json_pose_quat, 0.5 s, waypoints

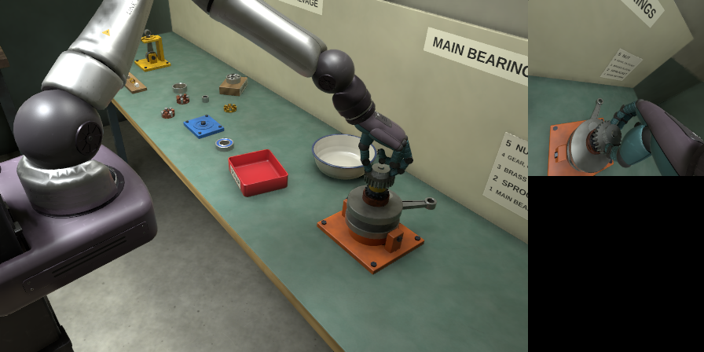R 586 -204 190, 0 0 -100, 66 -75 0, 33, tips 15 25 124, 24 74 126, 6 73 125, -10 40 66, -21 39 60. Base. Camera -71 -602 692, 53 62 -58, 75 -66 -1
{"arm": {"position": [0.586, -0.204, 0.190], "rotation": [0.001, -0.935, -0.354, 0.001], "gripper": 0.033, "thumb": [0.015, 0.025, 0.124], "index": [0.024, 0.074, 0.126], "middle": [0.006, 0.073, 0.125], "ring": [-0.010, 0.040, 0.066], "little": [-0.021, 0.039, 0.060]}, "base": [0.000, 0.000, 0.000]}

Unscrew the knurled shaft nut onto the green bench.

{"arm": {"position": [0.584, -0.203, 0.188], "rotation": [0.001, -0.885, -0.466, 0.003], "gripper": 0.014, "thumb": [0.019, 0.060, 0.110], "index": [0.022, 0.054, 0.121], "middle": [0.005, 0.056, 0.119], "ring": [-0.010, 0.041, 0.062], "little": [-0.020, 0.040, 0.055]}, "base": [0.000, 0.001, 0.000]}
